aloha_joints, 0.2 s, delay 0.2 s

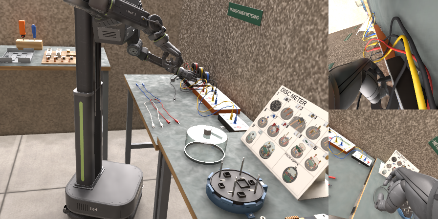R joints 21 112 -32 135 74 -37 39, 396 -342 352, 0 0 -100, 98 17 0, 12, tips 14 22 91, 14 57 92, 5 37 62, -8 34 55, -18 33 50. L joints -8 29 7 69 -46 29 1, 492 437 53, 82 39 -42, -48 87 -14, 0, tips 12 -30 89, 16 -47 91, 5 -38 52, -8 -36 47, -18 -35 42. Torso joints 865. Base. Camera 539 -1632 731, -11 91 -40, 98 16 8
[-0.143, 0.513, 0.125, 1.209, -0.808, 0.514, 0.025, 0.00, 0.012, -0.030, 0.089, 0.016, -0.047, 0.091, 0.005, -0.038, 0.052, -0.008, -0.036, 0.047, -0.018, -0.035, 0.042, 0.372, 1.948, -0.556, 2.363, 1.295, -0.651, 0.684, 0.15, 0.014, 0.022, 0.091, 0.014, 0.057, 0.092, 0.005, 0.037, 0.062, -0.008, 0.034, 0.055, -0.018, 0.033, 0.050, 0.865, 0.000, 0.000, 0.000]

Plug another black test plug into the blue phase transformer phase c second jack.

[-0.149, 0.522, 0.122, 1.225, -0.809, 0.502, 0.038, 0.00, 0.016, -0.042, 0.084, 0.019, -0.034, 0.084, 0.005, -0.039, 0.051, -0.009, -0.037, 0.046, -0.018, -0.036, 0.041, 0.371, 1.947, -0.557, 2.362, 1.294, -0.650, 0.683, 0.15, 0.014, 0.021, 0.091, 0.015, 0.057, 0.092, 0.005, 0.037, 0.062, -0.008, 0.033, 0.055, -0.018, 0.033, 0.050, 0.865, 0.000, 0.000, 0.000]
